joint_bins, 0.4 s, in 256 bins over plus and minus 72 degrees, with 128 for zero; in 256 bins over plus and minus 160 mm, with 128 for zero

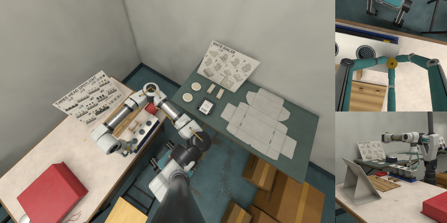R joints 100 7 -86 105 -86 94 -164, 363 128 133, 0 0 -100, 14 99 0, 19, tips 0 -14 199, 15 8 199, -13 9 199. Torso joints 249. Base. Camera 132 -42 987, 25 -25 -93, -70 -71 0

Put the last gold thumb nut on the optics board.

130 128 130 127 131 130 128 5 128 127 128 129 129 129 127 129 128 128 128 128 128
